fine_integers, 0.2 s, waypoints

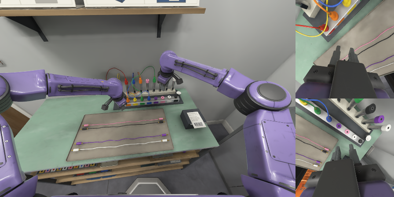R 625 -107 218, 26 -6 -96, 76 -61 24, 28. L 544 174 117, 23 7 -97, -70 -68 -21, 28. Base. Head 0 46. Camera 131 0 620, 70 0 -72, 0 -100 0
62466,-10664,21753,26565,13009,3122,2811,54366,17440,11668,-27331,11750,-2756,2812,0,0,0,-13,8007

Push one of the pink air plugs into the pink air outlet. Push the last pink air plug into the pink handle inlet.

59480,-10892,20636,24986,14306,857,2811,52905,21190,11352,-26029,12901,-414,2812,1,0,2,-15,8007
